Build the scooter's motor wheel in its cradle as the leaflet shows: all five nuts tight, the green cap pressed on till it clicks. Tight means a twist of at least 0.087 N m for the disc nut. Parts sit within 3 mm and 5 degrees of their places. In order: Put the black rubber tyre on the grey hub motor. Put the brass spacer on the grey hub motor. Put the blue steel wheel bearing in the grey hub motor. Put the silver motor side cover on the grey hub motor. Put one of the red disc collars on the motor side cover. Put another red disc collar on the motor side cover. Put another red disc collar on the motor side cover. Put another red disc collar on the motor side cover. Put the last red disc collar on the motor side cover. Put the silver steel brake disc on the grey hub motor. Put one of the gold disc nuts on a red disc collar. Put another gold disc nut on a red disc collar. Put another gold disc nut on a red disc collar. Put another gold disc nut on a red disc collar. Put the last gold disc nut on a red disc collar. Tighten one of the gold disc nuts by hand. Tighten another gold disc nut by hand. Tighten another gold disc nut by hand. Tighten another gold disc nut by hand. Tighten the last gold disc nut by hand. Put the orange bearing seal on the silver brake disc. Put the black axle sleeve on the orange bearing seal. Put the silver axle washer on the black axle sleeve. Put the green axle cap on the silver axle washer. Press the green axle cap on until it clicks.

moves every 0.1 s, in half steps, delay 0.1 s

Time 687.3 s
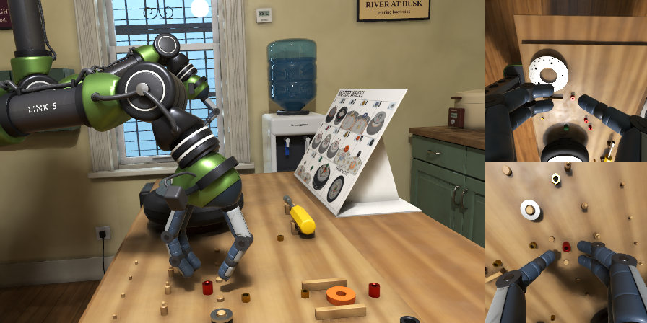C510 R486559376495600502405495531028t500478646i512523647m488523646e386499386 L465528538500600500600500501030t500524629i512477631m488477631e377499496

R498528499t500503500i500498500m500499500
Rt500511497i500491498m500491498
Rt500496502i500500501m500500501
hold
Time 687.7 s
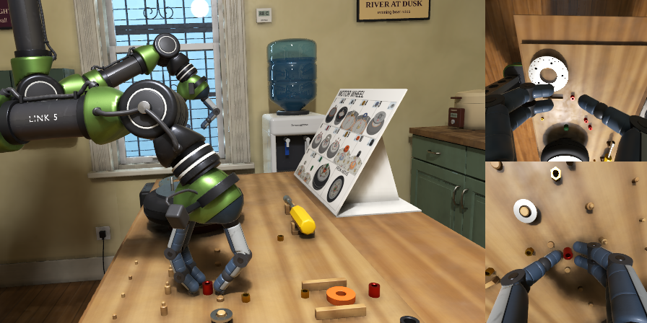C510 R486563376496600502405495531013t500486643i512516645m488517645e386499386 L465528538500600500600500501030t500524629i512477631m488477631e377499496

hold
Rt500502501i500498501m500498501
R500500500i500496501m500497501
Rt500505500i500495500m500496500
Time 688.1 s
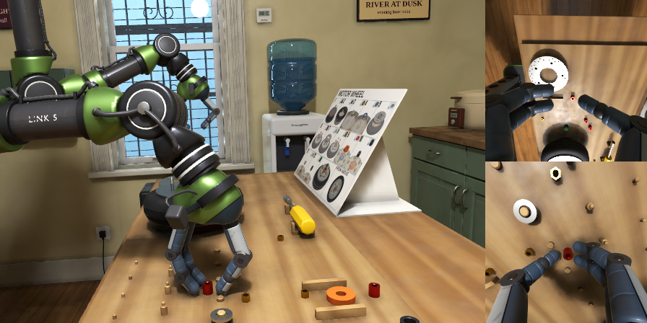C510 R486563376496600502405495531016t500483646i512517647m488517647e386499386 L465528538500600500600500501030t500524629i512477631m488477631e377499496

Rt500505500i500494500m500495500
Rt500505500i500494500m500495500
Rt500505500i500495500m500495500
Rt500505500i500494500m500495500
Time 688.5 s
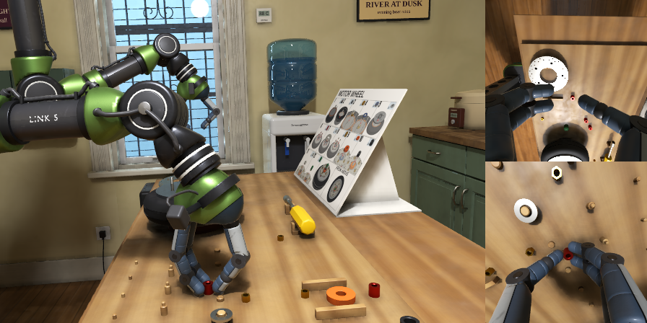C510 R486563376496600502405496531006t500488646i512510647m488512647e386499386 L465528538500600500600500501030t500524629i512477631m488477631e377499496

Rt500500499i500499500m500494500
Rt500503499i500497499m500497499
Rt500504498i500497498
R498500500
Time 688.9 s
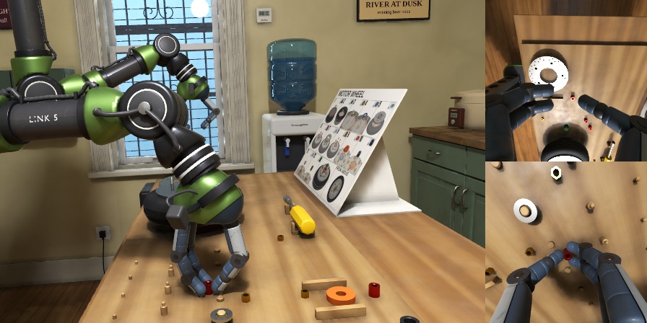C510 R486563376496600502405495531004t500489646i512509647m488510647e386499386 L465528539500600500600500501030t500524629i512477631m488477631e377499496

hold
hold
R498486499
R497472503
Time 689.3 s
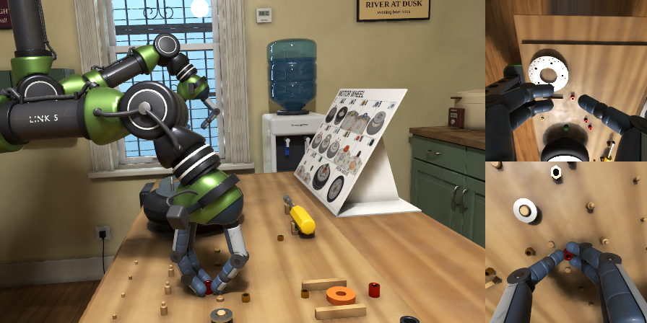C510 R486562376496600502405495531003t500489645i512509647m488511647e386499386 L465528538500600500600500501030t500524629i512477631m488477631e377499496

R491452521500506500500
R483440546500512500500
R472432575500518500500
R463430600500522500500
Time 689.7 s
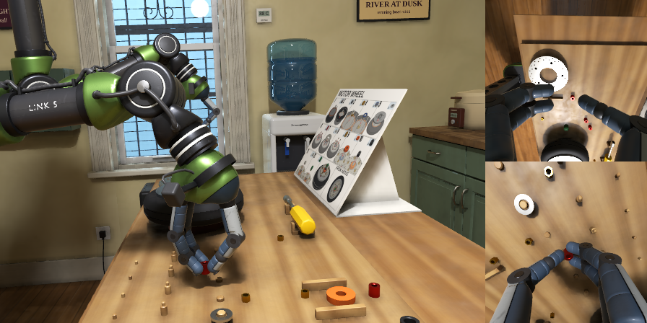C510 R484554382496600502407496536003t500489645i512509647m488511647e383499386 L465528538500600500600500501030t500524629i512477631m488477631e377499496

R457434616500524500500
R457436622500524500500
R455442625500526502500
R454444627502526501500i500498499m500497498
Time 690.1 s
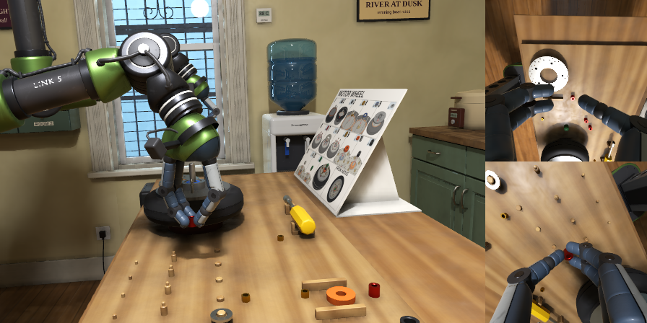C510 R478543401497600502412496548003t500489645i512509647m488511647e382499385 L465528539500600500600500501030t500524629i512477631m488477631e377499496

R454448629502526501500
R454450629502524501500
R453454632502524501500
R454460627500524502500
